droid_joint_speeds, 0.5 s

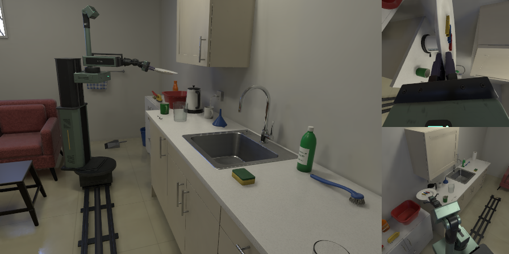R joints 0 11 11 -1 -18 91, 646 1 1275, 95 0 -31, 31 1 95, 6. Torso joints 862. Base. Camera 1082 -2506 1441, -2 96 -28, 100 3 3

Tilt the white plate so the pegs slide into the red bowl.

[-0.39, 0.004, 0.004, 0.04, -0.08, -0.04, 1.00, 0.000, 0.000, 0.000, 0.000]
